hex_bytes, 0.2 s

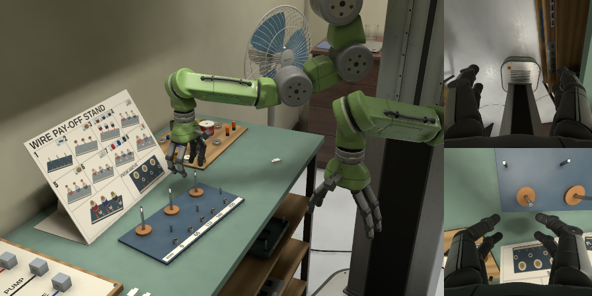R -120 664 1213, 0 100 0, -58 0 -81, 59, tips 19 -37 147, 18 38 147, -18 38 147, -18 -37 147. L 256 617 871, 0 100 0, -74 0 67, 126, tips 18 74 147, 18 -74 147, -18 -74 147, -18 74 147. Base. Camera 748, -1 45 89, 100 3 0

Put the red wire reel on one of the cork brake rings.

6096B67FF80080080088E8008008008008008008007F1800800800800803807801800800800000800800800800800800800800800800800800800800800
